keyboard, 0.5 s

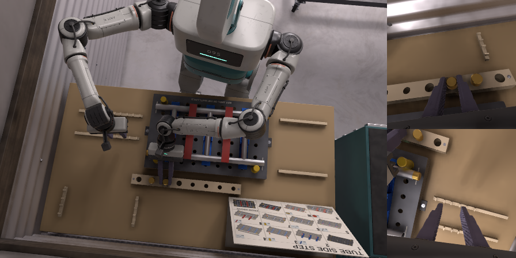R -299 1158 264, 0 100 0, -100 0 -3, 40. L -119 1244 95, -7 71 -70, -100 0 9, 24. Base. Camera 2110, -1 97 24, 100 1 0

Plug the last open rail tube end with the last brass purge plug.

R> d13 f2 s13 k3 l1 L> d10 r34 s1 i1 q1 x24
